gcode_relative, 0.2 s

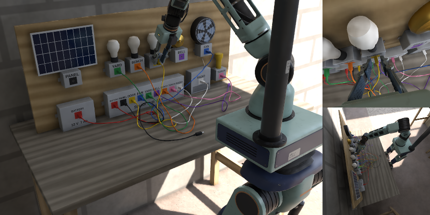R 659 -3 237, 50 0 -87, -2 -100 -1, 32. Base. Camera -566 803 684, 75 -50 -43, -56 -83 -3

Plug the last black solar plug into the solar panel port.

G91 G1 X-14.5 Y0.5 Z14.3 A0.0 B0.0 C-0.2 S32.0
